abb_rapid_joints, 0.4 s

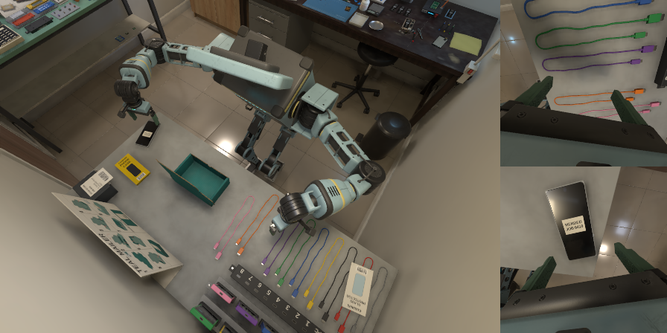R joints 115 73 -73 105 -89 99 -171, 477 -423 911, 1 1 -100, 39 -92 0, 110. L joints 133 68 -87 100 -83 103 -75, 495 411 966, 0 0 -100, 95 -31 0, 110. Torso joints 340. Base. Camera 739 438 1883, -34 -27 -90, -61 79 -1
T_ROB_R: MoveAbsJ [114.7,72.7,-73.4,105.3,-89.4,99.4,-170.6], vmax, fine, tool0;
T_ROB_R: g_MoveTo 110.0;
T_ROB_L: MoveAbsJ [133.0,67.6,-86.9,99.7,-83.5,102.6,-75.0], vmax, fine, tool0;
T_ROB_L: g_MoveTo 109.6;
Set_torso [340.2];
Set_base [0.0,0.0,0.0];

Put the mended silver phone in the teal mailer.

T_ROB_R: MoveAbsJ [114.6,73.2,-73.3,105.6,-89.3,99.2,-170.8], vmax, fine, tool0;
T_ROB_L: MoveAbsJ [133.2,67.7,-86.8,100.3,-83.4,102.7,-74.5], vmax, fine, tool0;
Set_base [38.1,24.0,0.0];
